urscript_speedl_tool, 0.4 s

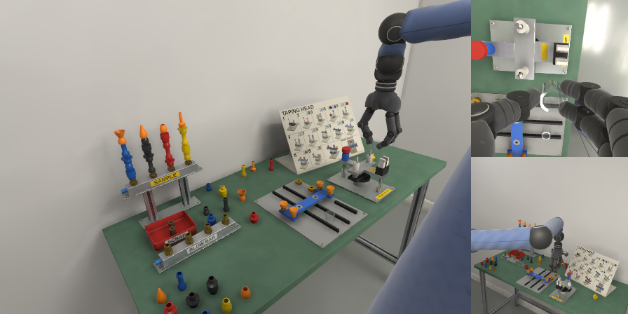R 467 411 897, -1 100 0, 59 1 -81, 22, tips 0 -22 177, 15 22 178, -15 23 178. Base. Camera 1495, -3 44 90, 100 7 0

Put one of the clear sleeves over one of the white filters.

speedl(in_tool([0.173, -0.120, 0.018, 0.00, 0.00, 0.00]), a=5)
rq_move(243)
set_thumb([0.000, 0.000, 0.000])
set_index([0.000, 0.000, 0.000])
set_middle([0.000, 0.000, 0.000])
set_base([0.000, 0.000, 0.000])
